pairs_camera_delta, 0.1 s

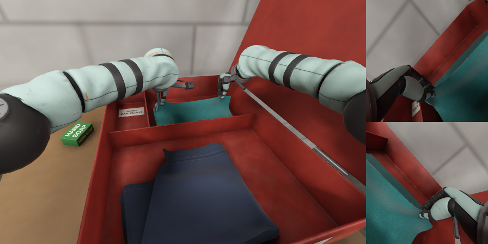R 148 -103 630, -7 72 69, -27 -68 68, 0, tips 12 33 106, 19 44 106, 4 43 106. L -74 -74 579, -7 69 72, 22 72 -66, 0, tips 12 -31 105, 18 -40 105, 3 -41 107. Base. Head -6 17. Camera 1194, 3 -79 -61

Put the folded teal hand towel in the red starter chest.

R: position x=-4 y=+0 z=+19 rotation rx=+4.9 ry=-0.5 rz=+0.9 thumb thumb_x=+7 thumb_y=+43 thumb_z=-27 index index_x=-5 index_y=-29 index_z=-18 middle middle_x=+0 middle_y=-15 middle_z=-9 | L: position x=-5 y=+0 z=+19 rotation rx=+4.9 ry=-0.8 rz=+1.3 thumb thumb_x=+7 thumb_y=-40 thumb_z=-25 index index_x=-4 index_y=+26 index_z=-17 middle middle_x=+3 middle_y=+16 middle_z=-10 | base forward=+0 left=+0 turn_left=+0.0
